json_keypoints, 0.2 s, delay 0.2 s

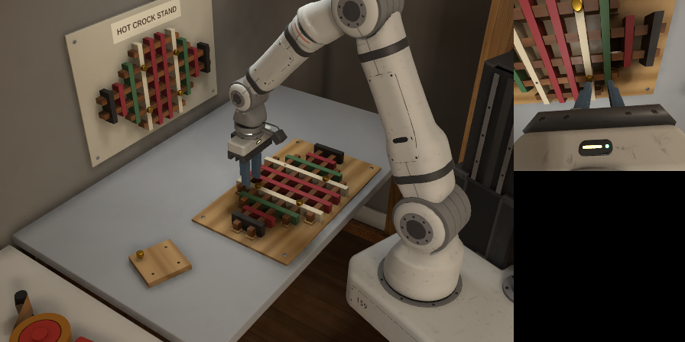R 174 -435 873, 0 0 -100, 94 33 0, 30. Base. Camera 803 534 1671, -46 -69 -56, -83 56 -2
{"arm": {"points": [173.7, -434.7, 992.7, 150.6, -443.1, 872.7, 197.4, -426.7, 872.8]}, "base": [0.0, 0.0, 0.000]}

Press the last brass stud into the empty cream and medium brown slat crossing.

{"arm": {"points": [268.9, -422.7, 997.5, 246.0, -429.9, 877.4, 293.1, -414.6, 877.7]}, "base": [0.0, -0.1, 0.000]}
